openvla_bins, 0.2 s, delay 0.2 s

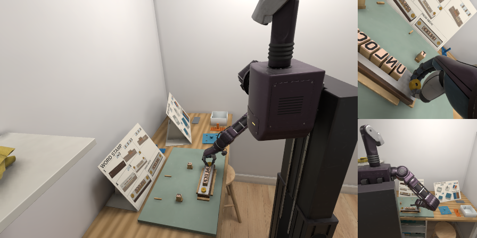R 176 255 1171, 10 89 45, -95 -4 30, 15, tips 6 25 103, 21 50 104, 7 55 106, -8 34 51, -17 33 47. Base. Camera 835, -11 -89 -45

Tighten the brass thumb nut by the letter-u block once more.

128 128 128 128 133 131 1 129 129 127 128 128 128 128 127 127 128 128 127 128 129 127 128 128 128
